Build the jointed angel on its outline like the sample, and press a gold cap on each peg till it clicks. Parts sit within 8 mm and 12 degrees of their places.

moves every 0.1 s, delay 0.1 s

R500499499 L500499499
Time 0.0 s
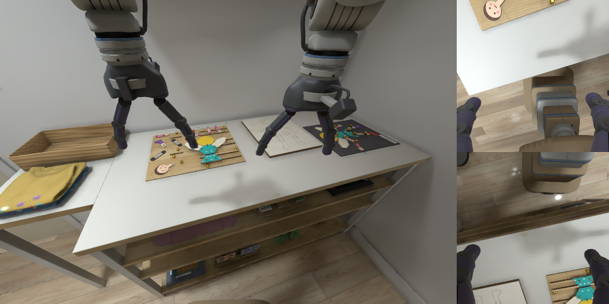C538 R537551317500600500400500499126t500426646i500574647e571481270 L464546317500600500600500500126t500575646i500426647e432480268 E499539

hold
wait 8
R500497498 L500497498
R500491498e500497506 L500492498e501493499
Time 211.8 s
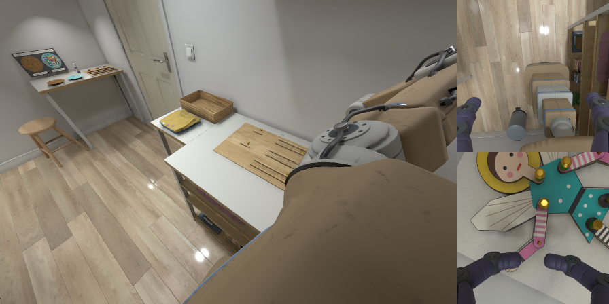C544 R619634354519598492485495401024t500479630i500520630e603524324 L407543263500600500565500576126t500575646i500426647e429476206 E450545

R455499525499485506500
R455499525500485505500
R454498525500485505500
R454498525500485505500
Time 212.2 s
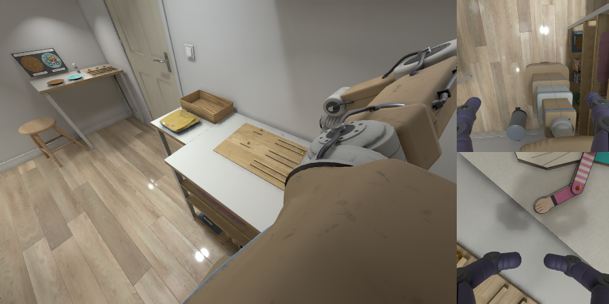C544 R599634366513599495507494400024t500479630i500520630e599528332 L407543263500600500565500576126t500575646i500426647e429476205 E450545

R456499524500485505500
R455499525501485505500
R455498525501486505500
R455498525501487504500
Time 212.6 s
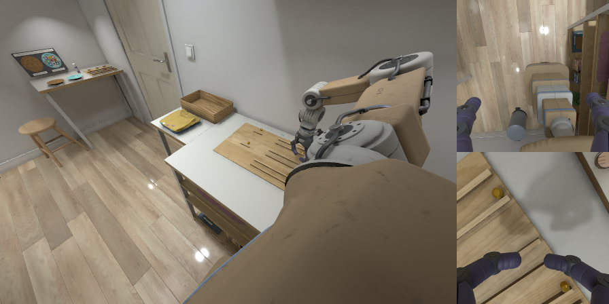C544 R582634376508600497527495404024t500479630i500520630e594533337 L407543263500600500565500576126t500575646i500426647e429476205 E450545

R455499524501488503500
R456499523502489503500
R460498521502490503500
R469498517501492502500
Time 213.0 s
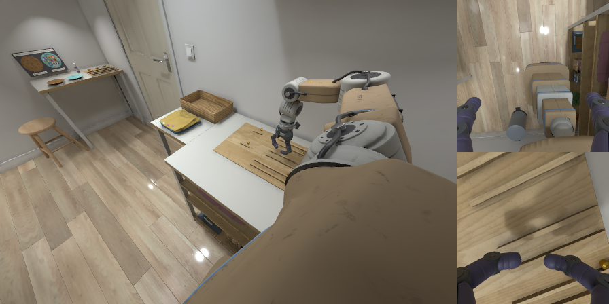C544 R560634389502600499547498412024t500479630i500520630e582546347 L407543262500600500565500576126t500575646i500426647e429476205 E450545

R478498511501494502500
R488498505
R496498501501499500500
hold
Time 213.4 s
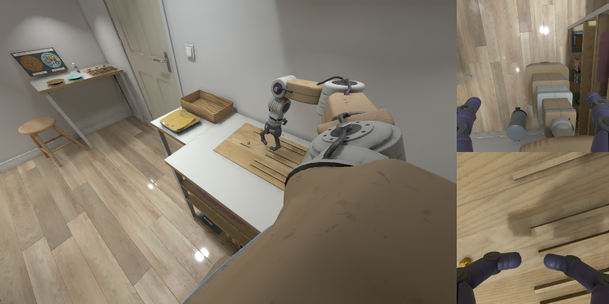C544 R552634393500600500553500415024t500479630i500520630e577548349 L407543262500600500565500576126t500575646i500426647e429476205 E450545

hold
hold
B505500500
B515501500
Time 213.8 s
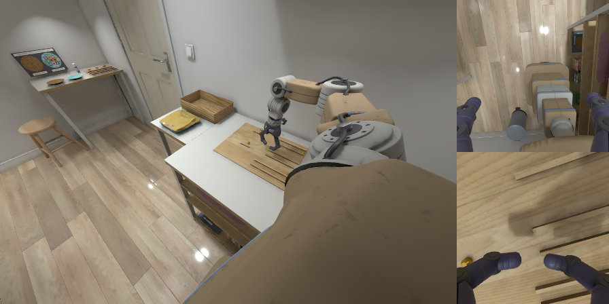C544 R552634394500600500553500415024t500479630i500520630e576549350 L407543263500600500565500576126t500575646i500426647e429476205 E450545

B524501499
B532501499
R499499499 B538501499
B539502499
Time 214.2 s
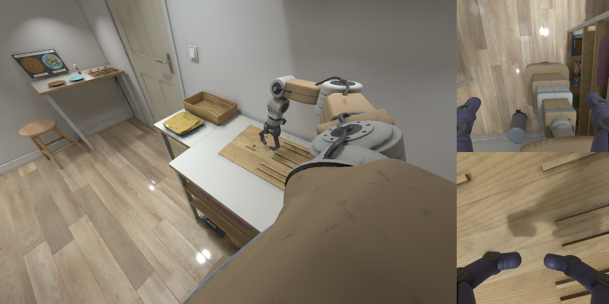C544 R552634394500600500553500415024t500479630i500520630e576549350 L407544263500600500565500576126t500575646i500426647e429476206 E450545

B538502499
B533501499
B527501499
B517501500
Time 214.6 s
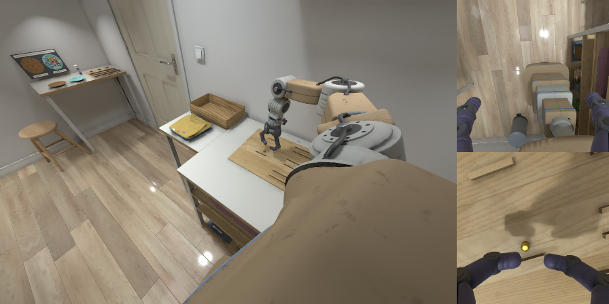C544 R553634393500600500553500415024t500479630i500520630e578548349 L407543262500600500565500576126t500575646i500426647e430476204 E450545

B508500500
hold
hold
hold
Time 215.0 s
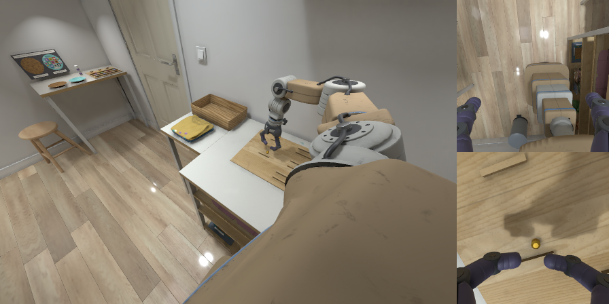C544 R553634393500600500553500415024t500479630i500520630e577548349 L407543262500600500565500576126t500575646i500426647e429476205 E450545

hold
R499503498 L499500499
R500507497
R501509496
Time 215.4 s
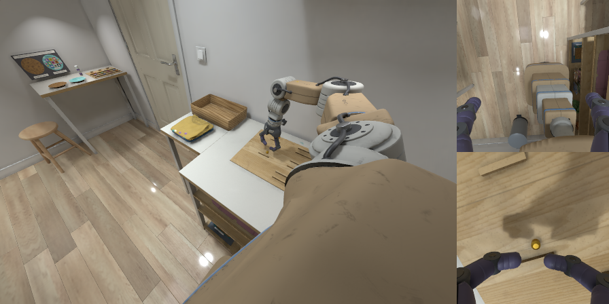C544 R552636393500600500553500415024t500479630i500520630e577549349 L407543262500600500565500576126t500575646i500426647e429476205 E450545

R501510496500500500500
R500512497
R499514498
R500513498
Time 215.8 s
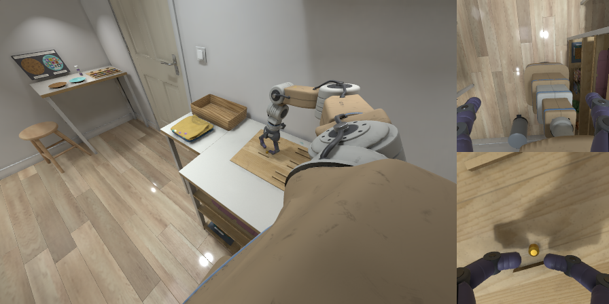C544 R552642393500600500553500415024t500479630i500520630e575551350 L407543262500600500565500576126t500575646i500426647e429476205 E450545

R501509498
R500504498
R500500498
hold
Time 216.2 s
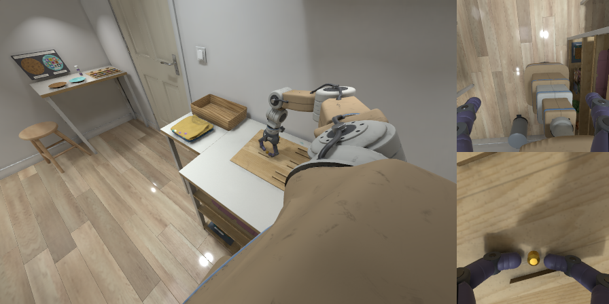C544 R553645393500600500553500415024t500479630i500520630e575553350 L407543262500600500565500576126t500575646i500426647e429476205 E450545

hold
Rt500505500i500495500
hold
Rt500505500
Rt500503500i500495500
hold
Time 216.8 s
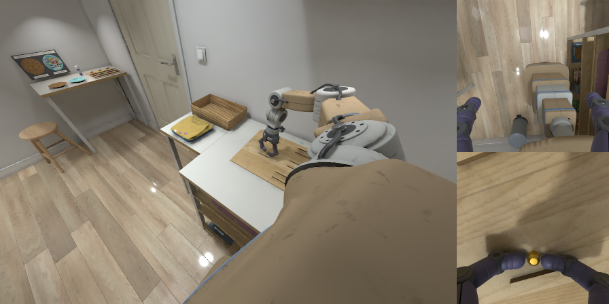C544 R552645393500600500553500415015t500484630i500516630e575553350 L407543262500600500565500576126t500575646i500426647e429476205 E450545

Rt500502500i500496500
Rt500503500i500496500
Rt500501499i500496498
Rt500508495i500486492
Rt500514490i500478484
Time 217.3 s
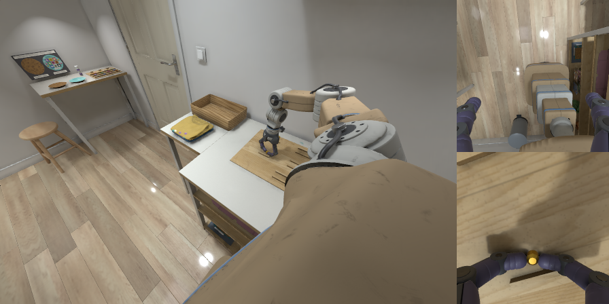C544 R552645393500600500553500415011t500486630i500513630e575553350 L407543262500600500565500576126t500575646i500426647e429476205 E450545

Rt500512493i500481488
Rt500509495i500485492
Rt500507497i500488494
hold
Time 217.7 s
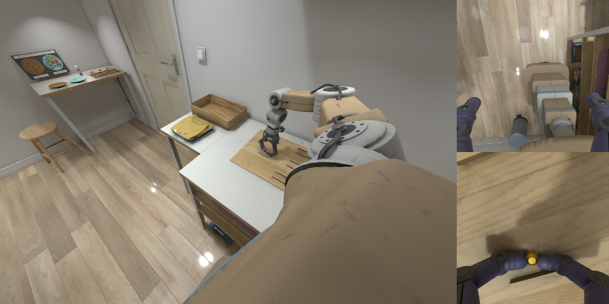C544 R552645393500600500553500415009t500486629i500511630e575553350 L407543262500600500565500576126t500575646i500426647e429476205 E450545

Rt500506497i500490495
R500494499
R500485499i500491495
R505477495t500505498i500492496
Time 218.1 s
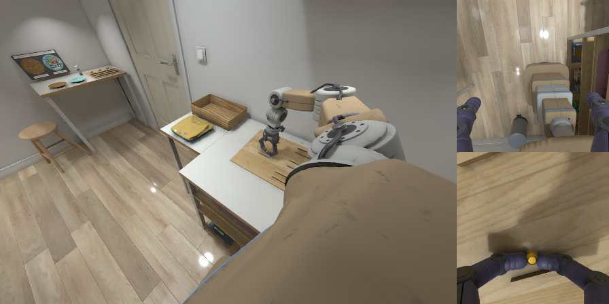C544 R552642393500600500553500415009t500486629i500511630e575551349 L407543262500600500565500576126t500575646i500426647e429476205 E450545

R513474489500502500500
R526478483500504500500
R538487476500505500500t500505497i500491495
R545494470500506500500
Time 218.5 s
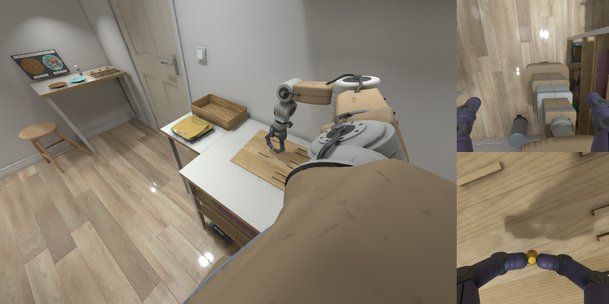C544 R563634386501600501549500413009t500486629i500511630e587541344 L407543262500600500565500576126t500575646i500426647e429476205 E450545

R546497469500507501500i500492496
R547497468499508501500i500491495
R547498468499508500500t500507497i500489494e518475478
R546498470500509500500t500506497i500490495e516480478
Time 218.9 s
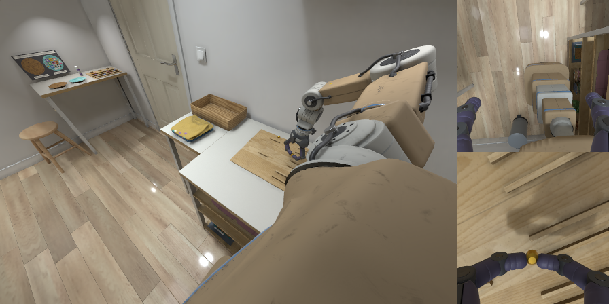C544 R582634373500600500539500408008t500486629i500511630e596527334 L407543263500600500565500576126t500575646i500426647e429476205 E450545

R547498470500510501500t500505498i500492496e514481478
R546498470500509500500e512486480
R547498469500509500500 L500499498
R546498470500509500500
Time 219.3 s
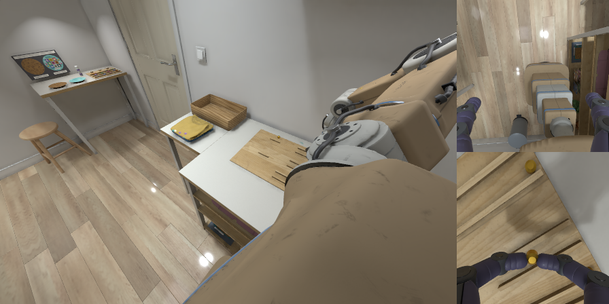C544 R603634360500600500525500403008t500486630i500511630e602520324 L407543263500600500565500576126t500575646i500426647e429476205 E450545

R546498470500510500500
R545499470500510500500
R546499470500509500500
R547498470500508500500e511505482
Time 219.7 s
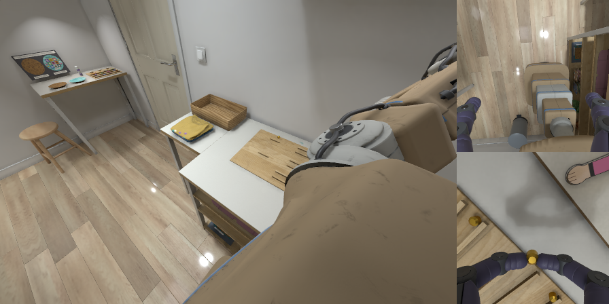C544 R620634349500600500512500401008t500486630i500511630e605518318 L407543263500600500565500576126t500575646i500426647e429476206 E450545

R545498470500508500500
R546499470500508499500
R544499472500507499500
R536502476500505500500
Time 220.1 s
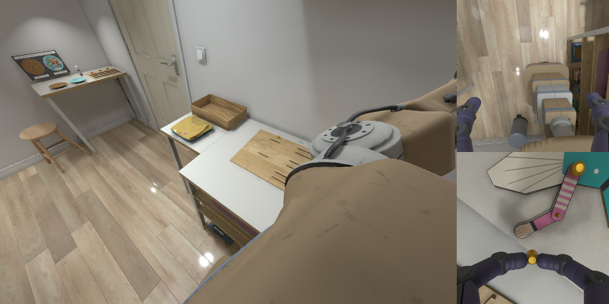C544 R642634335500600500499500400008t500486630i500511630e610522310 L407543263500600500565500576126t500575646i500426647e429476206 E450545

R525506483500504500500
R514506491500503499500
R505502496
hold
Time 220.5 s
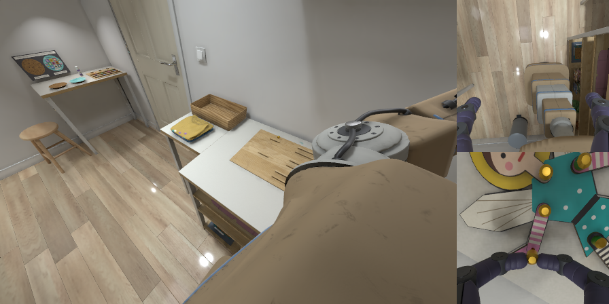C544 R649637331500600500495500400008t500486630i500511630e612526308 L407543263500600500565500576126t500575646i500426647e429476206 E450545

hold
hold
R499500498e502504498
R498501498
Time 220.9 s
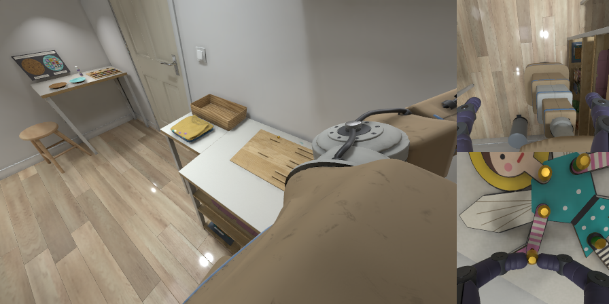C544 R649637330500600500495500400008t500486630i500511630e612527307 L407543263500600500565500576126t500575646i500426647e429476206 E450545

R497502499
R498504499
R499504499
R500504499e502509499
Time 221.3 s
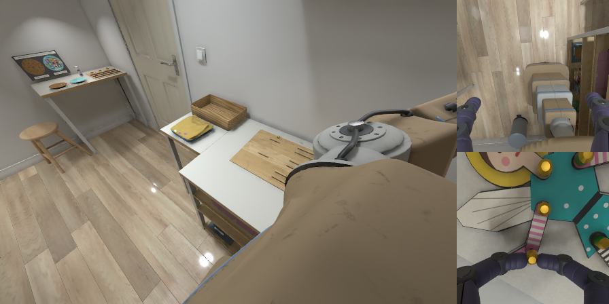C544 R648639331500600500495500400008t500486630i500511630e612528307 L407544263500600500565500576126t500575646i500426647e429476206 E450545

R500504499e502509497
R500503499
hold
hold
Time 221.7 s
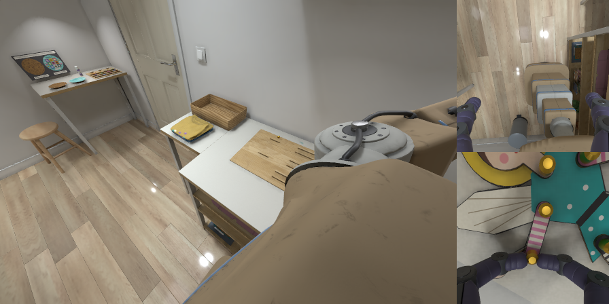C544 R648640331500600500495500400008t500487630i500511630e613530306 L407543263500600500565500576126t500575646i500426647e429476206 E450545

Rt500503498i500495497
Rt500501499i500498499
R500498499t500499500i500501500
Rt500497500i500503500
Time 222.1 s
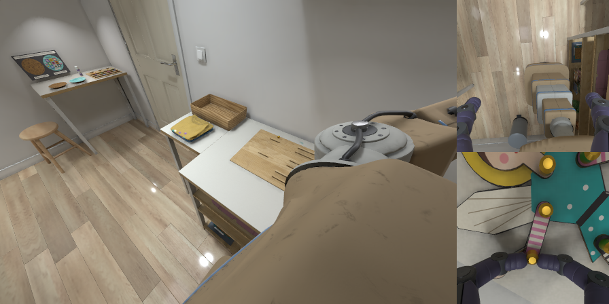C544 R648640331500600500495500400010t500486630i500512630e613530306 L407543263500600500565500576126t500575646i500426647e429476206 E450545

Rt500494501i500506500
Rt500492501i500508500
Rt500496500i500506500
hold
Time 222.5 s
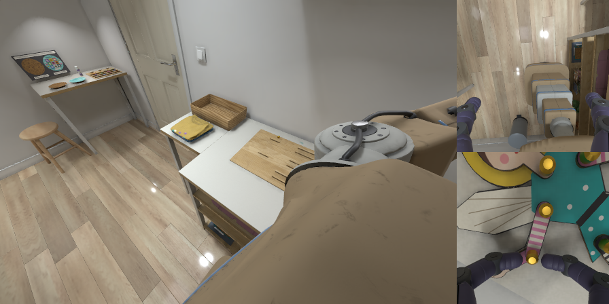C544 R648640331500600500495500400024t500479630i500519630e613530306 L407543263500600500565500576126t500575646i500426647e429476206 E450545

hold
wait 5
R499492498
R498486500e500492497
R491484510501499499500
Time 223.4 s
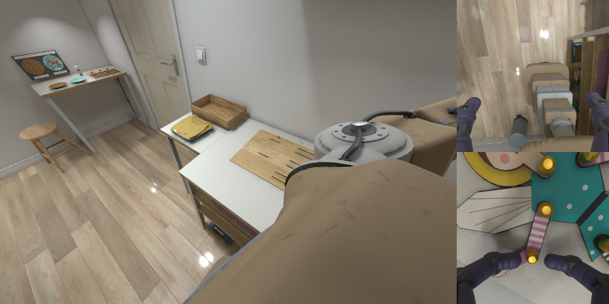C544 R648639331500600500495500400024t500479630i500520630e613529306 L407543263500600500565500576126t500575646i500426647e429476206 E450545

R481485521501497499500
R472490531501494499500
R467495539502492498500
R464498542503491497500
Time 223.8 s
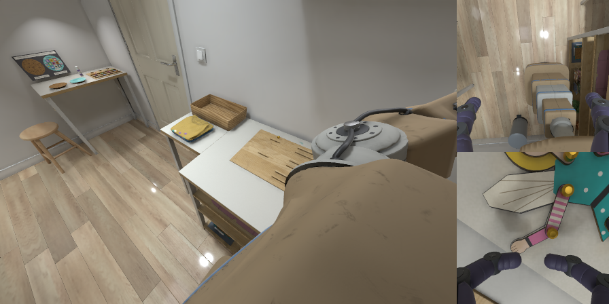C544 R639634342502600502501501400024t500479630i500520630e610523311 L407543263500600500565500576126t500575646i500426647e429476206 E450545

R464499541503491497500
R464499541503490496500e490504522
R465499540503489496500e490506521
R465498541503488496500e488508524
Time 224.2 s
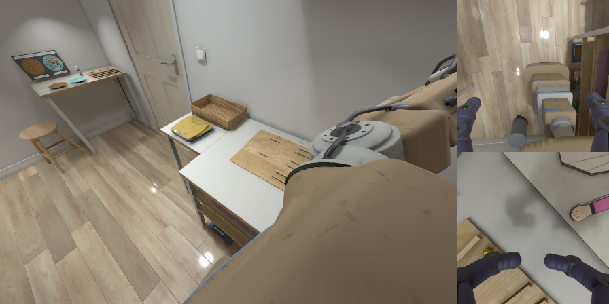C544 R626634358507600505514504401024t500479630i500520630e607523318 L407543263500600500565500576126t500575646i500426647e429476206 E450545

R465498541503488495500e486509525
R464499541503488494500e485513525
R465499540503488495500
R465498540502488495500
